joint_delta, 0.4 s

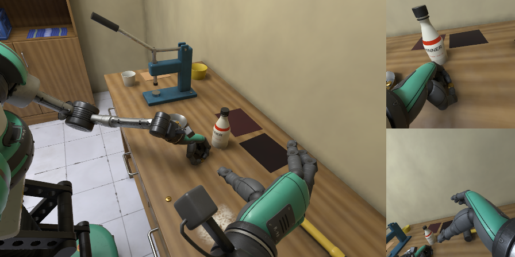R joints 18 50 30 106 -80 58 -152, 514 -359 1188, 38 87 -32, 90 -25 36, 96, tips 15 -12 123, 21 106 124, 4 106 125, -13 107 122, -28 104 102. L joints 47 7 -49 87 4 -75 82, 599 -50 847, 17 -40 -90, -92 -40 0, 6, tips 18 -31 107, 18 -59 108, 6 -44 74, -10 -40 66, -21 -39 59. Torso joints 237. Camera 300 -540 1454, 36 69 -63, 91 -42 5

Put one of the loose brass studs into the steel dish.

R502501498498500500500500 L499500500496501501500494t500497498i501503498m500500496r500500496l500500497
